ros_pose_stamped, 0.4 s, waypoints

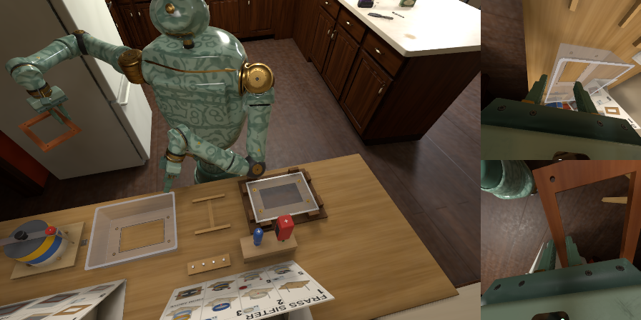R 248 -530 254, 0 0 -100, 92 -40 0, 20. L 384 -47 130, 46 -30 -84, 82 50 28, 52. Base. Camera 762 351 854, -60 -16 -78, -23 97 -2
right_pose: {position: {x: 0.2479, y: -0.5303, z: 0.2543}, orientation: {x: -0.837, y: -0.548, z: -0.001, w: 0.001}}
right_gripper: {position: 0.0199}
left_pose: {position: {x: 0.3843, y: -0.0473, z: 0.1297}, orientation: {x: 0.502, y: 0.816, z: -0.007, w: 0.285}}
left_gripper: {position: 0.0518}
base: {forward: 0.0000, left: 0.0000, turn_left: 0.000}

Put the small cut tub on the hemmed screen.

right_pose: {position: {x: 0.2484, y: -0.5302, z: 0.2541}, orientation: {x: -0.838, y: -0.546, z: 0.000, w: 0.002}}
right_gripper: {position: 0.0005}
left_pose: {position: {x: 0.3844, y: -0.0476, z: 0.1296}, orientation: {x: 0.501, y: 0.817, z: -0.006, w: 0.286}}
base: {forward: -0.0056, left: -0.0275, turn_left: -0.072}
